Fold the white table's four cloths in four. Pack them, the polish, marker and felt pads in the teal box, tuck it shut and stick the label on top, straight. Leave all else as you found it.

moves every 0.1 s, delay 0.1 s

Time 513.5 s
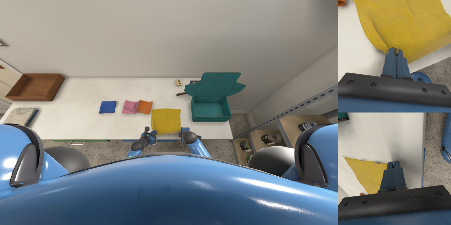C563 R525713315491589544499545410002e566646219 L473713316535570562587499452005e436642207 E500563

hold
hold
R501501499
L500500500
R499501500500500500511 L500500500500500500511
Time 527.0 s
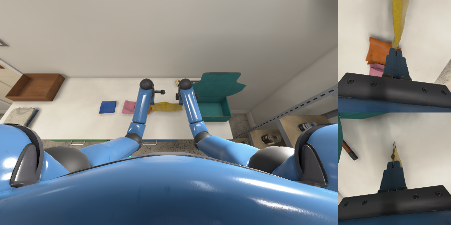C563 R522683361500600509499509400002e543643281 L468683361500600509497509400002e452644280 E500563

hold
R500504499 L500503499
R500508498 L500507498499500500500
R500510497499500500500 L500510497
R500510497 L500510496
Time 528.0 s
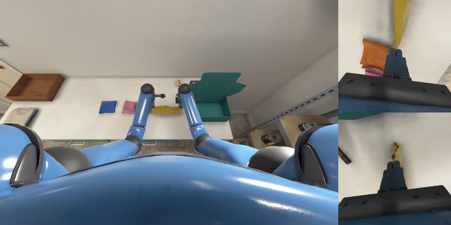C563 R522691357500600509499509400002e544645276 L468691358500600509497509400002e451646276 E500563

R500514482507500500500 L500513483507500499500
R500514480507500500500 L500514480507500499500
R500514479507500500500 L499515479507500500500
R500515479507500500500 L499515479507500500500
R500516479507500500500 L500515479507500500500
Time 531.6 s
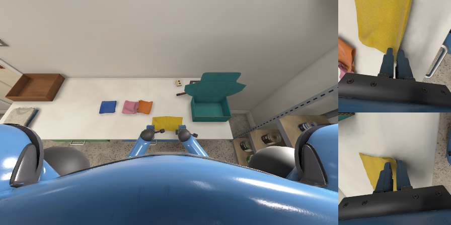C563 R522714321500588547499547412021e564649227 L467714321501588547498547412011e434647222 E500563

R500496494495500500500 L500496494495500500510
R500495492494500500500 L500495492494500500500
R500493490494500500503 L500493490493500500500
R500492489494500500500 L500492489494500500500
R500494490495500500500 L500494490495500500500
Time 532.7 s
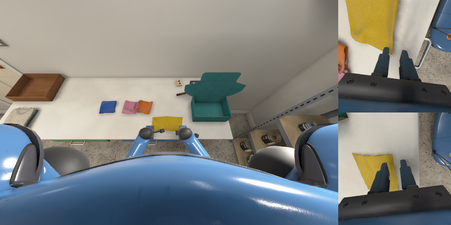C563 R522710314500594534499534406026e564649227 L467710315501594534498534406025e434647222 E500563

R509475500496506502504 L501478499495506502505
R511472500496507502500 L503476500494508503500
R512474501496507502506 L504479500494508503507
R513477501495507502500 L504484501494507502500
R513481501495508502500 L505489502494507502508
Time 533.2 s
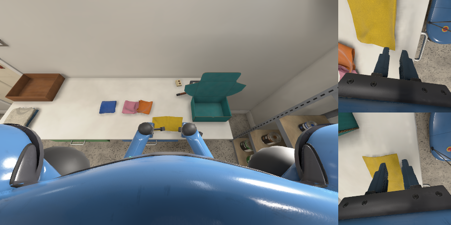C563 R527699314500596529488528405032e562649226 L468701315501596527486526405025e436648226 E500563

R514484502498510502500 L506494502495510502500
R516485503500511503500 L507497503497513502507
R519486503501512503500 L510498504498514503500
R521487504501513503503 L513498505498514503500
R522488504501513503500 L515498506498515502500
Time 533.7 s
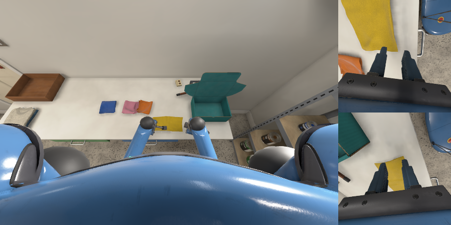C563 R535690315500597525469524408032e559649226 L472697316501598519466518408034e439650233 E500563

R523489505502512503500 L516499507498515502503
R524490505502512503500 L517499508498514502500
R524490505501512503500 L518499508498514502500
R523491505501513504500 L520499508498514502500
R523492506501513503500 L520499508498514502500
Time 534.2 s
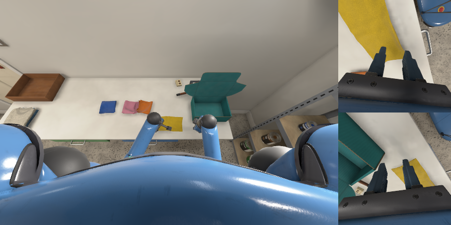C563 R548684318499596528447523419035e554649225 L481697320501599515441513420037e443651242 E500563

R522492506501512503500 L520499508499514502500
R521493505502512503500 L521499507499514502503
R519494505502512503500 L520500507498514502500
R517494505501513503500 L519500507498514502500
R516495505501513504500 L519501506498514502500
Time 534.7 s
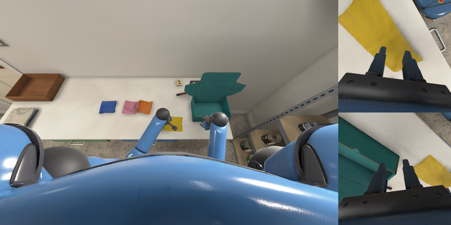C563 R560680321500595531427521435035e550649227 L492696324500599512421507439037e448651252 E500563

R515496504501512504500 L520502506498514501504
R514496504500512504500 L520504506497513501500
R513496505500512504500 L520506505497513501500
R513496505501513504500 L520508505498513501500
R512496504501513504500 L520509506498513501500
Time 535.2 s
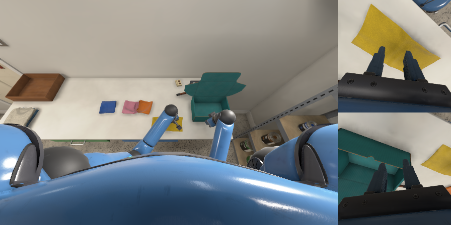C563 R568677323500595532413515454035e549650232 L503698327500600507408502462041e455649260 E500563

R511496504501512504500 L521511505498513502500
R511497505501512504500 L521512505498513502500
R510498505500513504500 L521513505498513501500
R509498505500513504500 L522514506497513501500
R509498505501512504500 L523515506497513501500
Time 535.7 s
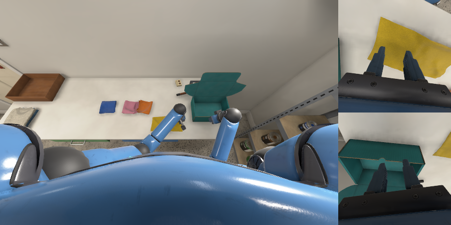C563 R575675326500594533402508480035e550651238 L516706331497600502401498488041e466645270 E500563

R508499504501511504500 L521514505498512501500
R504499502501507503500 L512508502499507500500
L504502500
hold
hold
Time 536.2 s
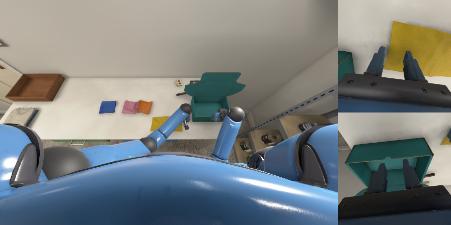C563 R577675327500594535400503493035e550651239 L523711332496600500400496502041e471643274 E500563

R500500500
hold
hold
R501501501
hold
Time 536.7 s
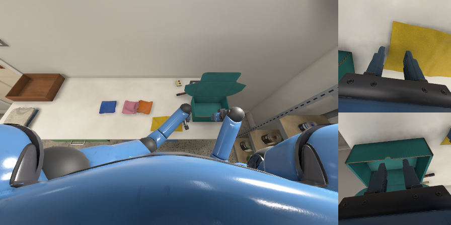C563 R578675327500594535400503493035e550651239 L523711332497600500400497502041e471643274 E500563

hold
hold
L499505500
L499511500
L499511501500499500500
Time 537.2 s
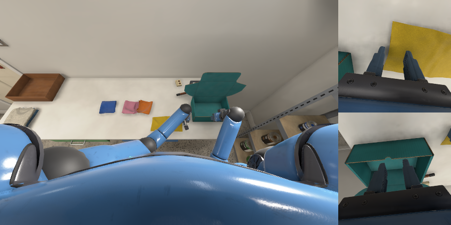C563 R578675328500594535400503493035e550651239 L523712332497600500400497502041e471643274 E500563

L499509501
L499508500
L499507500
L500504500
L500503500
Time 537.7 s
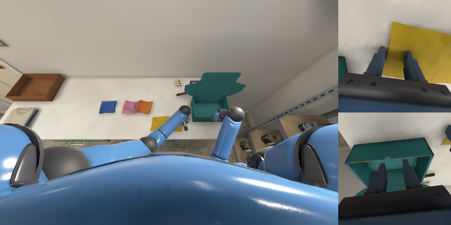C563 R578675328500594535400503493035e550651239 L523717332497600500400497501041e471642275 E500563

hold
hold
L499502500500500501496
L498502500500500501493
L497502500
L496502500500500500489
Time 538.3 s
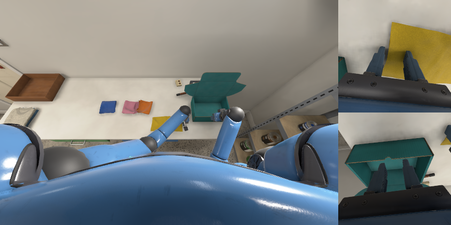C563 R578675328500594535400503493035e550651239 L523717333497600500400497501041e472642275 E500563

hold
R499499500 L496501499500500501495
L496501499
L497502500500500500497
hold
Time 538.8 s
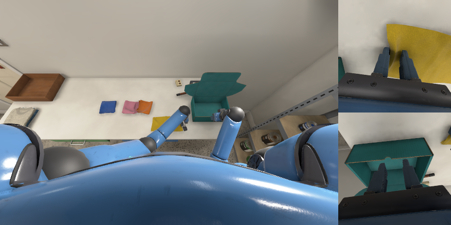C563 R578675328500594535400503493035e550651239 L521717333496600500400496501022e471643275 E500563

L498501500500500500496
L497501500
L497502500500500500496
L497502499
L497502499500500500497
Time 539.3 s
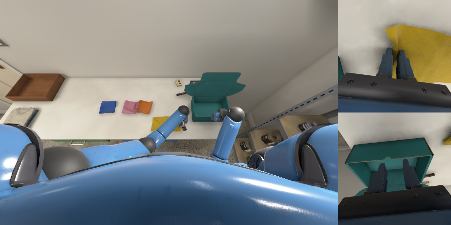C563 R578675328500594535400503493035e550651239 L520717333496600500400496502014e470643274 E500563

L497502500
L497502500500500500497
L496502499
L496502499499500500497
hold
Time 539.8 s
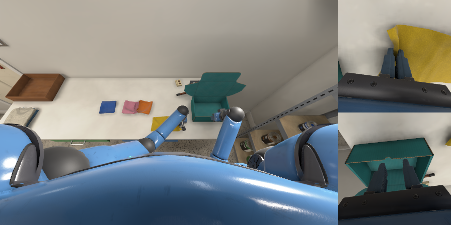C563 R578675328500594535400503493035e550651239 L519717333496600501400496502006e469644274 E500563

L497502499
L497502499
L497502499
hold
hold
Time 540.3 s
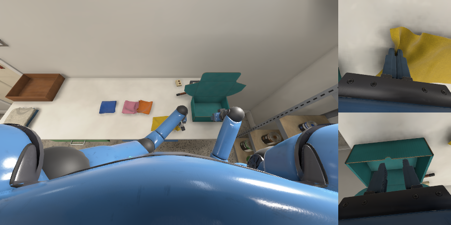C563 R578675328500594535400503493035e550651239 L518717333497600500400497502005e468644274 E500563

hold
L498498499500499499500
L498493499500500497500
L497490500500500496500
L496489500500500496500
L496488500500500496500
